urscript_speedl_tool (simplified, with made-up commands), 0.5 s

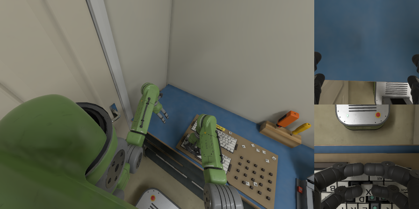R 213 759 279, -12 97 -19, -82 1 57, 0, tips 18 -9 127, 18 4 126, -18 14 131, -18 -14 131. L -5 658 484, 12 98 17, 81 0 -58, 126, tips 18 74 147, 18 -74 147, -18 -74 147, -18 74 147. Base. Camera 791, 0 76 65, 100 0 0

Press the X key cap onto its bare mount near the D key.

right: speedl(in_tool([0.000, 0.000, 0.002, 0.00, 0.00, 0.00]), a=5)
right: rq_move(255)
right: set_thumb([0.000, -0.001, 0.002])
right: set_index([0.000, 0.002, 0.001])
right: set_middle([0.000, 0.003, 0.002])
right: set_ring([0.000, -0.003, 0.003])
left: speedl(in_tool([0.000, 0.001, -0.001, 0.00, 0.00, 0.00]), a=5)
left: rq_move(0)
left: set_thumb([0.000, 0.000, 0.000])
left: set_index([0.000, 0.000, 0.000])
left: set_middle([0.000, 0.000, 0.000])
left: set_ring([0.000, 0.000, 0.000])
set_base([0.000, 0.000, 0.000])
